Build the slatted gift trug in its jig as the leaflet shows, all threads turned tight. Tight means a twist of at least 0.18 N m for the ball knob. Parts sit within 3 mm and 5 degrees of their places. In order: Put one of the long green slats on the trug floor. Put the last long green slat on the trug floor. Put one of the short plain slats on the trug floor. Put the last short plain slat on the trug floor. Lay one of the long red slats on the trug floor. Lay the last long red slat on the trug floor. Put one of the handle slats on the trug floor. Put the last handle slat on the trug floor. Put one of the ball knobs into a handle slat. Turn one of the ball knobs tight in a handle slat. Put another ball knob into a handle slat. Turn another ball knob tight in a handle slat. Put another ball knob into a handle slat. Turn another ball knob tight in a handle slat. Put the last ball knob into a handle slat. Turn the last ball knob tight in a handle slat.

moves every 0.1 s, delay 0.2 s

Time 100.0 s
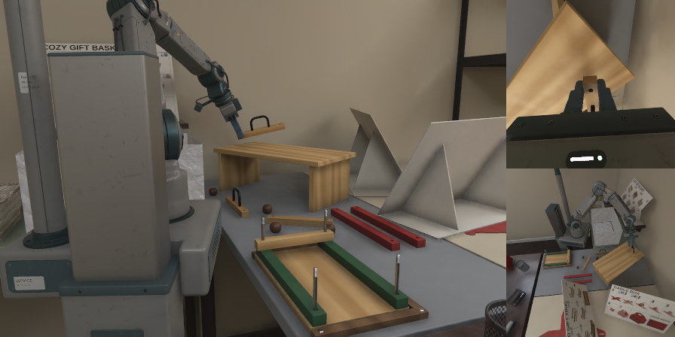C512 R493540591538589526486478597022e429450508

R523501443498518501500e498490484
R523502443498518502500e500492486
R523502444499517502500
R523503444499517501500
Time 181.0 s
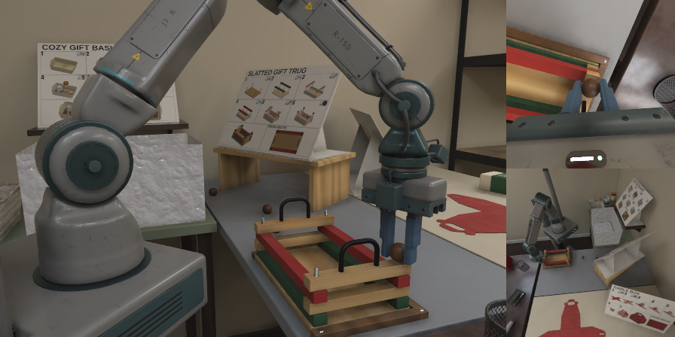C512 R557565393500600501563500422027e495449418

R500500500500454500500
R500499499500442500500
R500500500500439501500
R500500500500439501500
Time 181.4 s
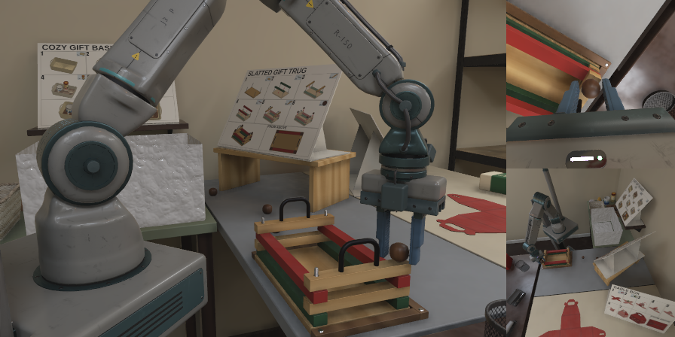C512 R557565393500600500585500447036e495448415

R500500500500439501500
R500500500501440501500
R500500501501440500500
R500500500500439500500
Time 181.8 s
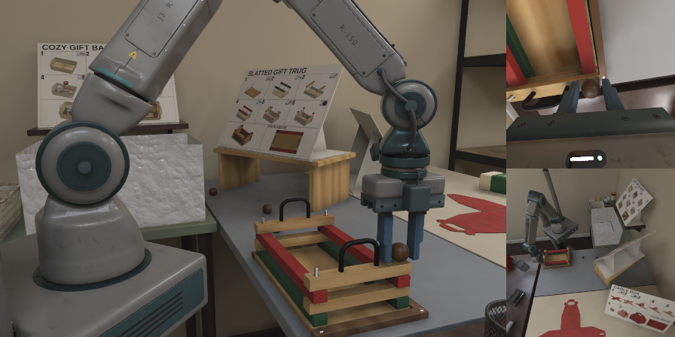C512 R557565393500600500595500531036e495446407

R500500500500439500500
R500500500500440501500
R500500500500440501500
R500500501500439500500
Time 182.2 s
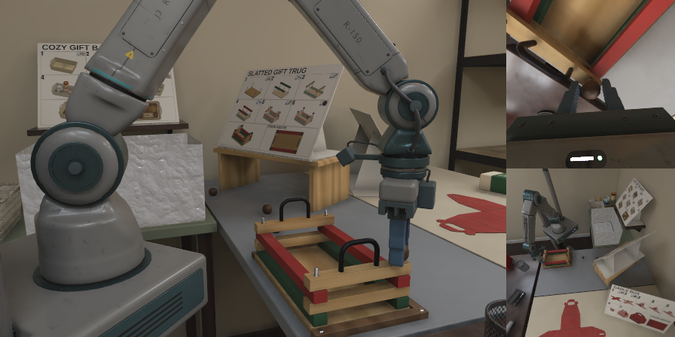C512 R557565393500600500538500593036e495445399

R500499500500439500500
R500500500500440501500
R500500500500440501500
R500500500500439500500
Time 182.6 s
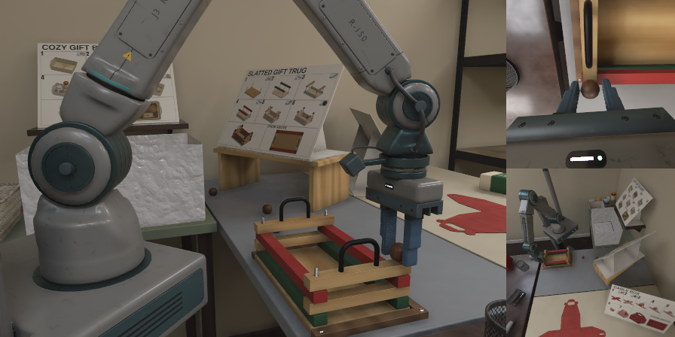C512 R557565393500600500454500589036e495444392

R500500500501439500500e501501478
R500500500500440500500
R500500500500440500500
R500500501500439500500
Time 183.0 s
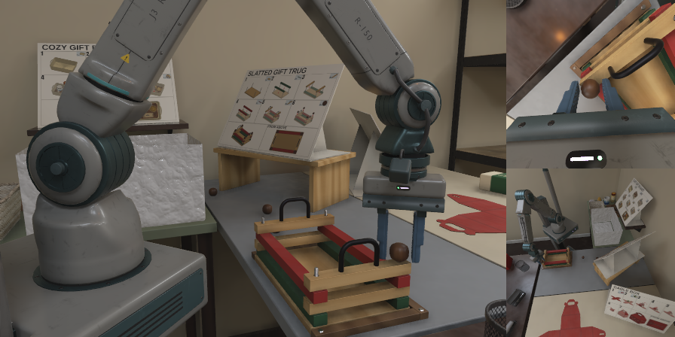C512 R557565393500600500402500522036e495445384

R500500500500439501500
R500500500500440500500
R500500500501440500500
R499500501501439500500
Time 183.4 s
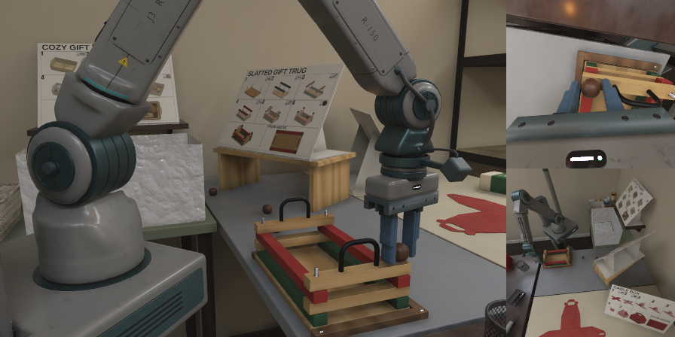C512 R557564393500600500420500439036e496446376

R500500500500443500500
R501500500500464500500
R500500500500486500500
hold
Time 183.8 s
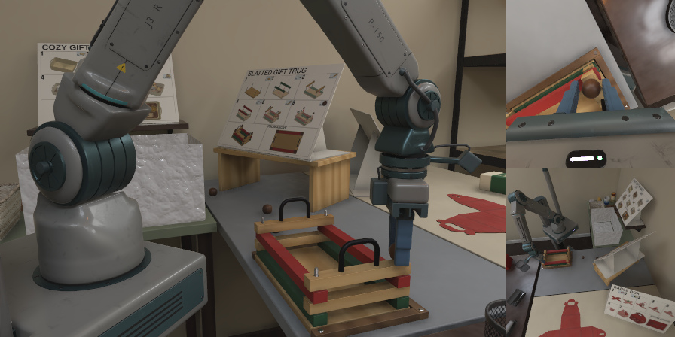C512 R557564393500600500493500400036e496448368

hold
R500500500500500500464
hold
hold
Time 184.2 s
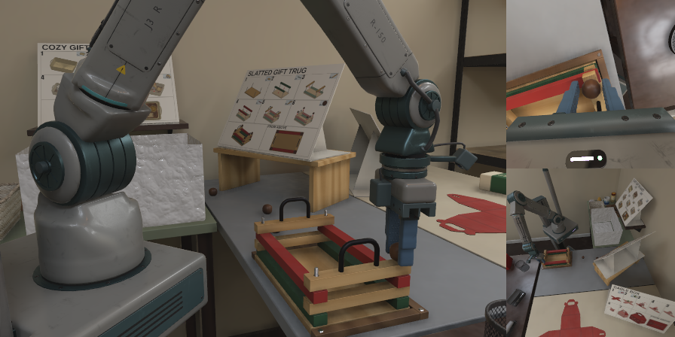C512 R557564393500600500506500400036e496448367

hold
R500500500500504500500
R500500500500525500500
R500500500500547500500
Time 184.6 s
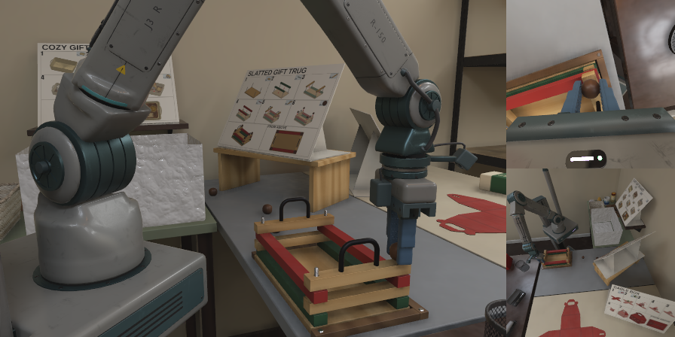C512 R557564393500600500506500400027e496448367

R500500500500558500500
R500500500500560500500
R500500500500561500500
R500500500500561500500e499497516
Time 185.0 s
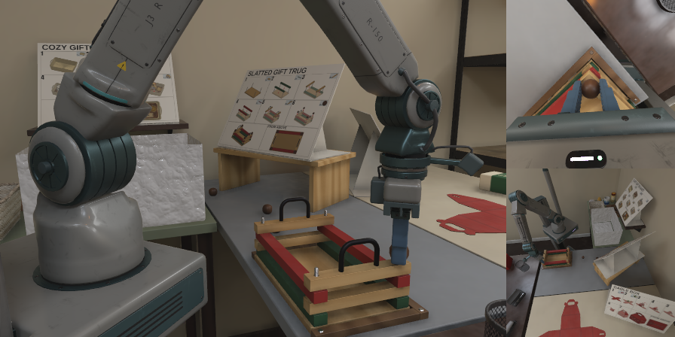C512 R557564393500600500453500412027e496447373

R500500500500561500500
R500500500500560500500
R500500500499560500500
R500500500499561500500
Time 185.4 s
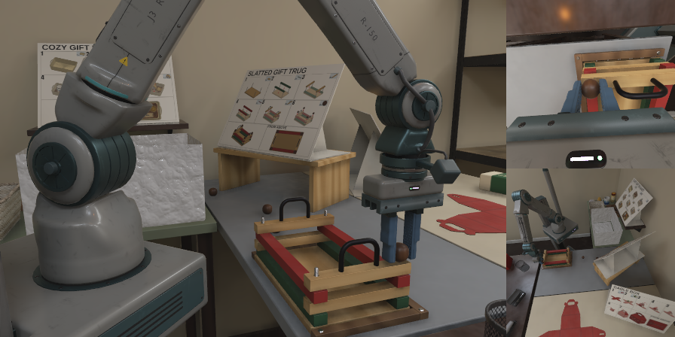C512 R557565393500600500402500479027e495445380

R500499500500561500500
R500499500500561500500
R500499500500560500500
R500499499500560500500
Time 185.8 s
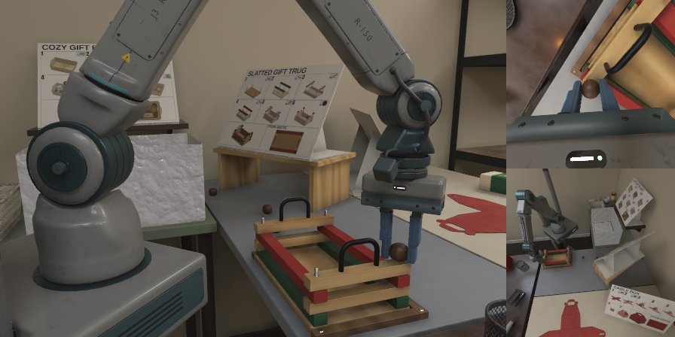C512 R557565393500600500421500561027e495444388

R500499499499561499500
R500499499499561499500
R500499500500561500500
R500499500500561500500e499502515
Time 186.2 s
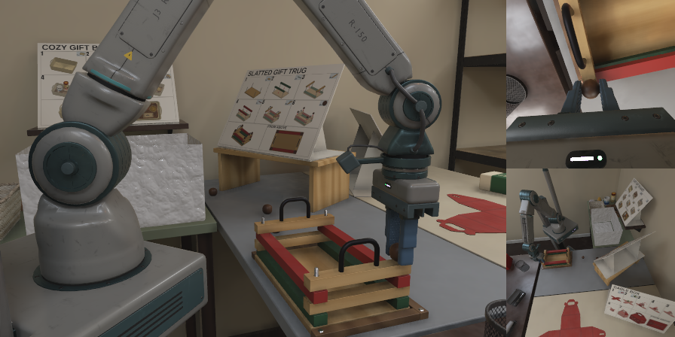C512 R557565393500600500496500600027e495444395

R500499500500560500500
R500499500499560499500
R500499500499561499500
R500499500500561499500
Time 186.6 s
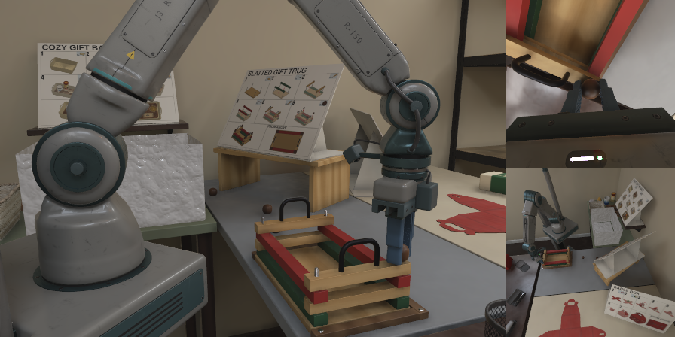C512 R557565393500600501574500568027e495445402

R500499500500560499500
R500498500500560499500
R500498500500561499500
R500498500500557499500
